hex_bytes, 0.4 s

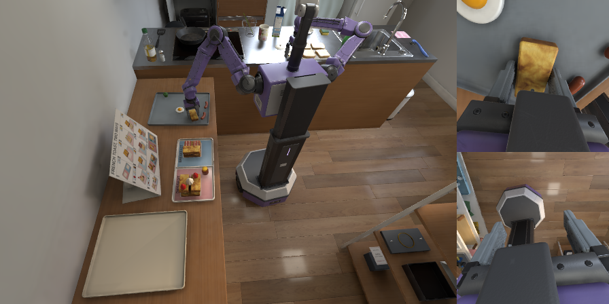R 457 766 1403, 0 100 0, 97 0 25, 94. L -215 1023 1074, 1 100 0, 94 0 33, 54. Base. Camera 1044, 2 80 60, 100 -2 0

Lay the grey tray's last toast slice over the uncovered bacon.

80080080080080080000080080080080080080076B800800800
